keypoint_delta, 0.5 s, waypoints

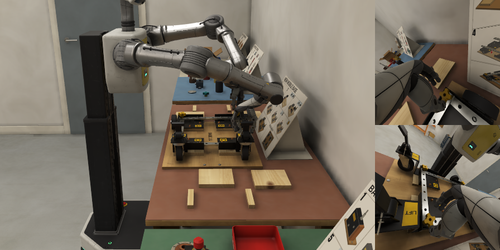R 228 577 1606, 0 100 0, -84 0 55, 50, tips 13 18 134, 25 84 136, 7 84 135, -10 43 71. L 239 577 1967, 0 100 0, -47 0 -88, 50, tips 13 -18 134, 25 -84 135, 7 -84 136, -11 -44 72. Base. Camera 1508, -1 33 95, 100 2 0

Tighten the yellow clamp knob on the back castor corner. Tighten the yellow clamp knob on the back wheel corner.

R499523500504500498495500502t500500500i500500500m500500500r500500500 L501522500502501504497501497t500500500i500501500m500500500r499500499 B500500500
